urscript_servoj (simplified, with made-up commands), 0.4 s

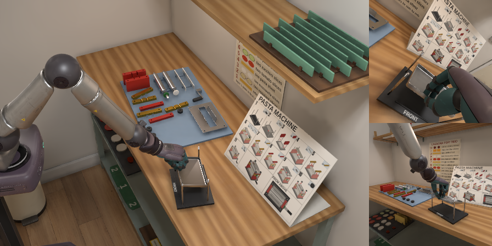R joints 13 45 11 104 8 -14 -19, 629 -19 109, 14 -3 -99, 99 3 14, 0, tips 15 42 123, 23 54 125, 5 54 125, -10 43 56, -22 42 51. Torso joints 795. Base. Camera 467 -1138 1290, 13 75 -65, 98 -18 -1
servoj([0.2203, 0.7903, 0.1853, 1.8179, 0.1444, -0.2442, -0.3374])
rq_move(255)
set_thumb([0.015, 0.042, 0.123])
set_index([0.023, 0.054, 0.125])
set_middle([0.005, 0.054, 0.125])
set_ring([-0.010, 0.043, 0.056])
set_little([-0.022, 0.042, 0.051])
set_torso([0.795])
set_base([0.000, 0.000, 0.0000])

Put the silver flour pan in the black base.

servoj([0.2452, 0.9686, 0.2169, 1.7757, 0.1293, -0.3807, -0.3744])
set_thumb([0.016, 0.059, 0.116])
set_index([0.021, 0.044, 0.121])
set_middle([0.005, 0.043, 0.119])
set_ring([-0.010, 0.044, 0.055])
set_little([-0.021, 0.041, 0.052])
